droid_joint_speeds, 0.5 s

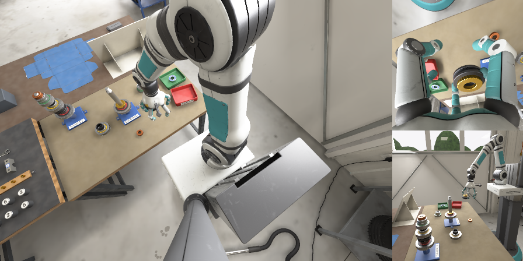R joints -17 7 134 1 34 -9, 432 115 994, 7 4 -100, 91 41 8, 101, tips 0 -58 147, 55 -18 147, 40 42 146, -40 43 146, -55 -18 147. Torso joints 723. Base. Camera -10 156 1645, 32 -21 -92, -53 -85 0

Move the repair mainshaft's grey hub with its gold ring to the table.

[0.01, 0.56, 0.03, 0.05, -0.58, -0.07, 0.46, 0.000, 0.000, 0.000, 0.000, 0.000, 0.000, 0.000, 0.000, 0.000, 0.000, -0.002, 0.000, 0.000, 0.000, 0.000, 0.000, 0.000, 0.000, 0.000]
